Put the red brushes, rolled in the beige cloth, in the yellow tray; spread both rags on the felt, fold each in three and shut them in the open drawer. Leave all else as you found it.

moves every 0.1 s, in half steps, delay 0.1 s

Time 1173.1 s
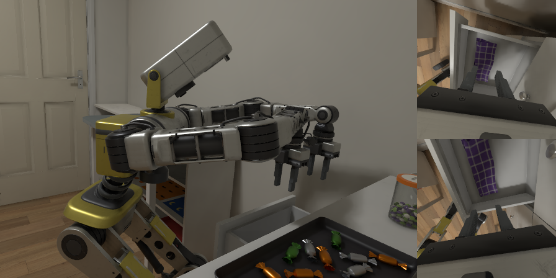C513 R567578457500600499565499424040e530529395 L603578487500600499564500423040e551532536

R500454500e500454498 L500456500e500454500
R500456500e500454498 L500456500e500454500
R500456500e500454498 L500454500e500454500
R500454500e498454498 L500452500e500454498
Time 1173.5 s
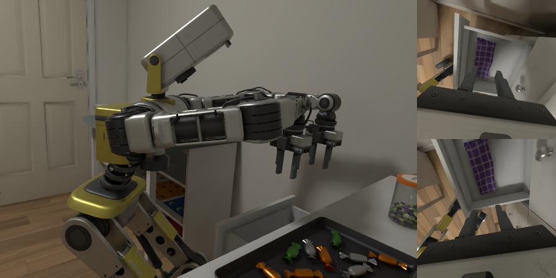C513 R567570457500600499565499424040e530519395 L603570487500600499564500423040e551522536

R500456500e500456498 L500458500e500458500
R500456500e500456498 L500458500e500456500
R500454500e500454500 L500454500e500454500
R500454500e500454500 L500454500e500454500
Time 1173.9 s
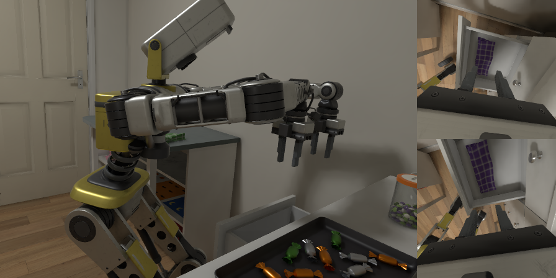C513 R567559457500600499565499424040e530509395 L603559487500600499564500423040e551512536

R500456500e500456498 L500456500e500456500
R502456500e500456498 L500456500e500454500
R500458500e500454498 L500456500e500454500
R500464500e500458498 L500464500e500458500
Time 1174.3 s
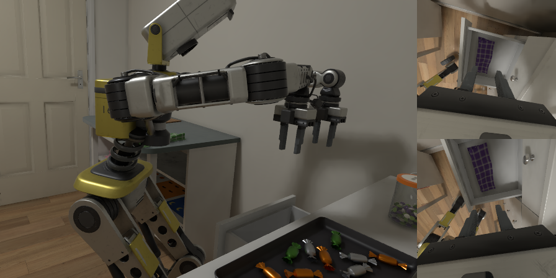C513 R567550457500600499564499424040e530500395 L603550487500600499564500423040e551502536

R500474500e500468498 L500476500e500468500
R500484500e500480500 L500486502
L500492500
hold
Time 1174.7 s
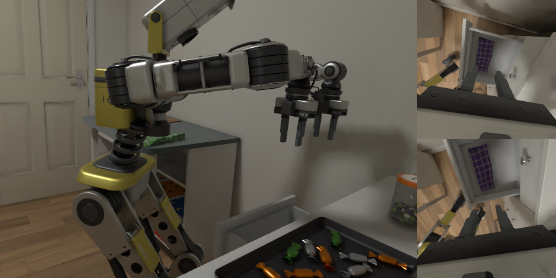C513 R567544457500600499565499424040e530493395 L603544487500600499564500423040e551495537

hold
L500498500
hold
B499500499
B493500497
B483500492
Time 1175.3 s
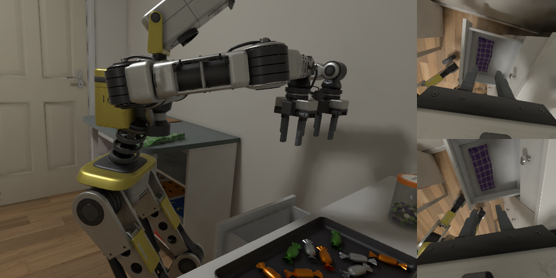C513 R567544457500600499564499424040e530493395 L603544487500600499564500423040e551495536

B472500486
B461501480
B452501475
R498498500 L498498500 B444501472
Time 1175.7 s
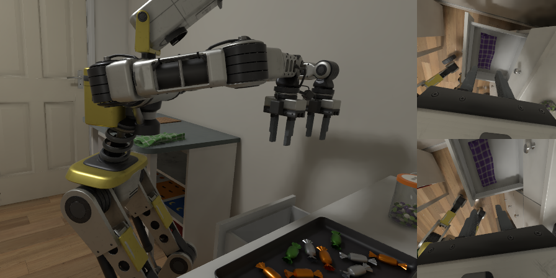C513 R556544455500600499562500421040e517493395 L593544484500600499561500421040e543495535

B438502469
B435502467
B433502466
B433502466
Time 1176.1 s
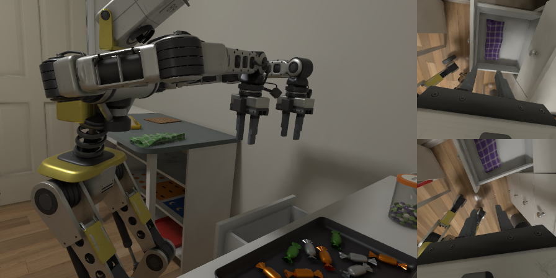C513 R529544451500600499554499416040e484493395 L569544477500600499554500416040e523495532

B435502467
B439502469
B445502472
B452501475
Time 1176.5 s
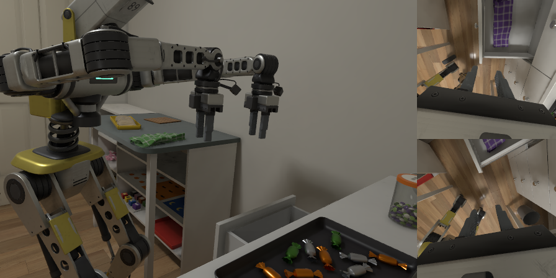C513 R499544450500600499546499411040e450493399 L542544472500600500545500411040e502495532

B461501480
B472501485
R504502501 B483500491
hold
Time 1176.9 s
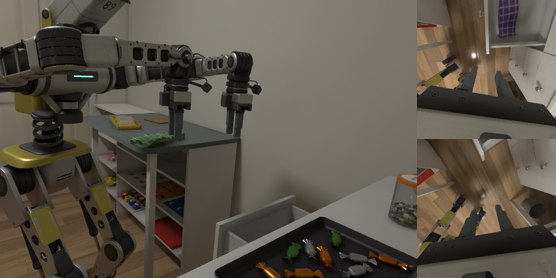C513 R482544451500600499540499409040e428493403 L525544470500600500540500408040e488495532

B500500505
B502500514
L502500502 B502500523
B502500531
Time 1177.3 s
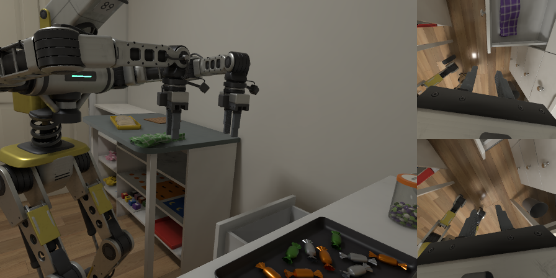C513 R481544453500600499541499409040e428493404 L524544472500600500541500409040e487495534

L500500502 B503500540
R500500502 B504500548
L502500502 B504500555
B505501561
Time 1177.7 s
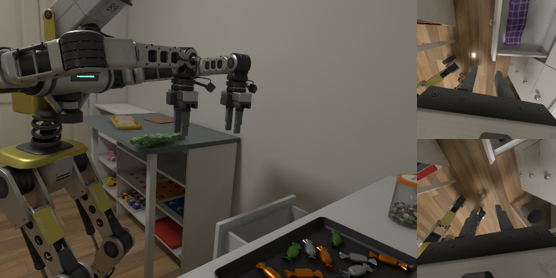C513 R486544464500600499551499414040e440493410 L527544489500600499551500414040e483495546

L500500502 B506501567
R502500502 B506500573
L500500502 B506500577
B506501580
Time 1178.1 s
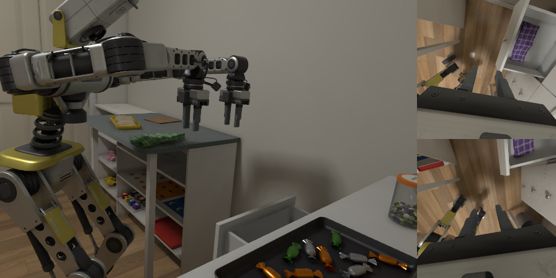C513 R492544486500600499567499426040e458493423 L528544517500600499567500425040e473495565

B507501582
B507500583
B507500583
B507501582
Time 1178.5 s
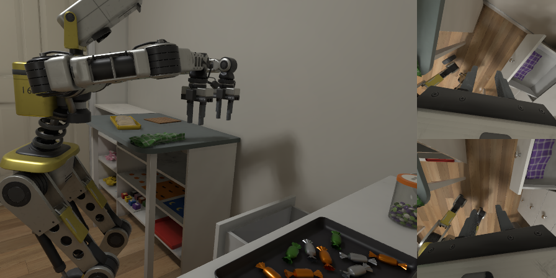C513 R494544513500600499583499444040e475493444 L521544552500600499583500444040e457495585

B507501580
B507500578
B506500574
B506500569
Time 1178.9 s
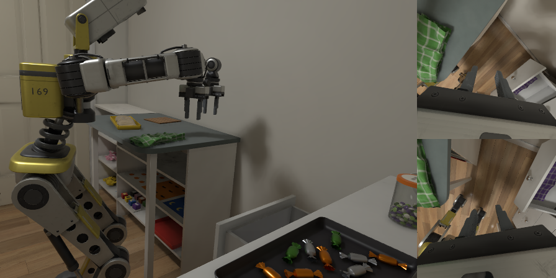C513 R490544539500600499594499465040e488493467 L506544584500600499594500465040e436495600

B505501563
B505500557
L500500498 B504500550
B504500543
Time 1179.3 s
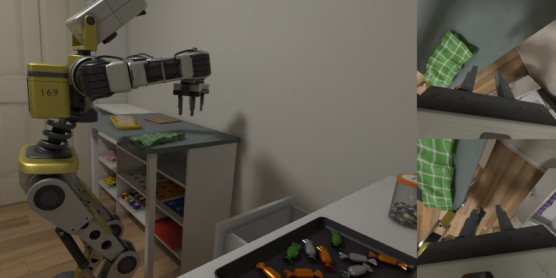C513 R481544559501600499599499484040e494493488 L489544606500600499599499484040e417495609

B503500535
B502500526
R502500498 L502500498 B501500516
R503500497 B501500507
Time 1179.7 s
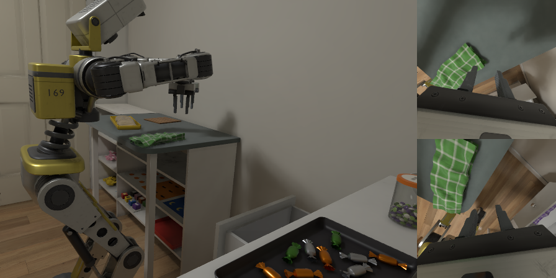C513 R475544569501600499600499495040e495493500 L478544616500600499600500494040e406495612

L502500498
hold
hold
hold
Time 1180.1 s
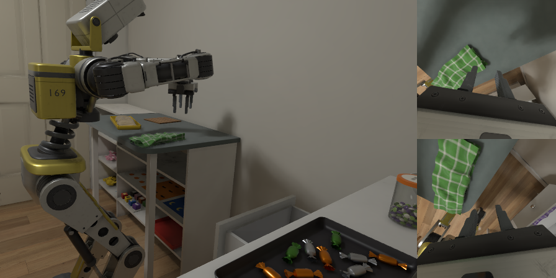C513 R475544570501600499600499496040e495493501 L477544617500600499600500496040e405495612

hold
R466514507500512500500 L484514500500512500500
R433528514500522500500 L466528499500522500500
R416534518500526500500 L457534501500526500500
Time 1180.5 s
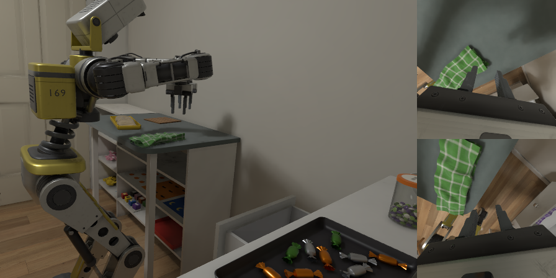C513 R473545570500600500600500493040e495493502 L476545617500600500600500492040e404496613

R418534517500528500500 L459534501500528500500
R418534517500528500500 L459534499500528500500
R418534517500526500500 L459534499500526500500
R418532517502526500500e463508539 L459534501500526500500
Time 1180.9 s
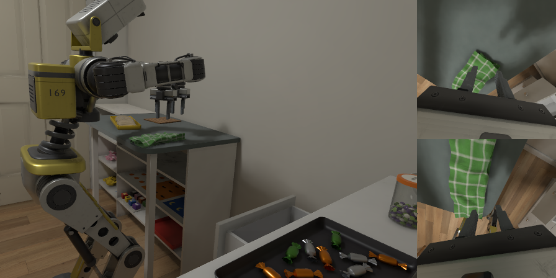C513 R455553574501600499596499473040e489496511 L467552617500600500596499472040e395499618

R418532517502528502500e458506540 L459534499500526500500
R418532517502528502500 L459532499500528500500
R418534517500528500500 L459534499500528502503
R418534517500528500500 L459534501500526502500
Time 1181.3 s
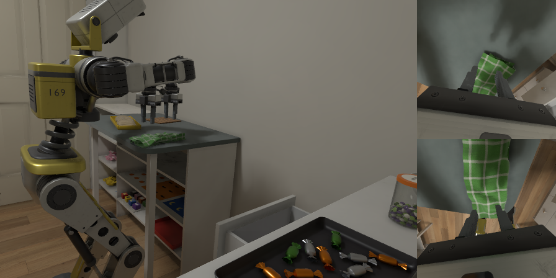C513 R435560578500600500588500452040e480498520 L457560617501600500588499452040e386503621

R425532516500526500500 L461532500500524500500
R453518510502516500500 L476520499500516500500
R483506502
hold
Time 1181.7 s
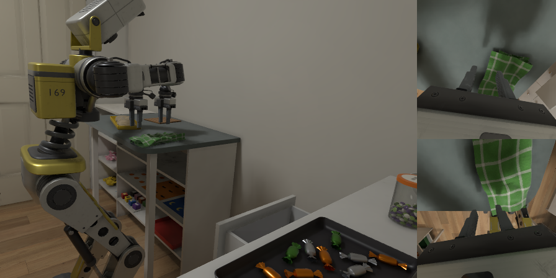C513 R422566581500600500580500439040e470501527 L451566617500600500580500439043e379505623

hold
L500500502
hold
hold
hold
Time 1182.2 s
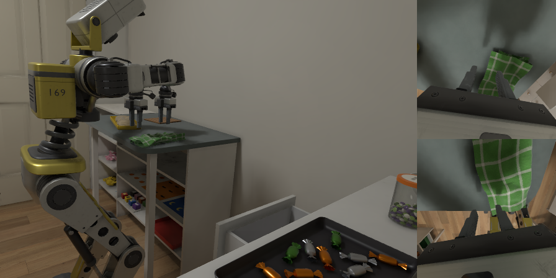C513 R423566580500600500580500440040e470501526 L451566617500600500580500440043e379505623

R510520494 L508518492500502500503
R521538488 L518538483500504500505
R526548485 L523548480500504500500e528514496
R523544487 L522546482500504498500e526512493
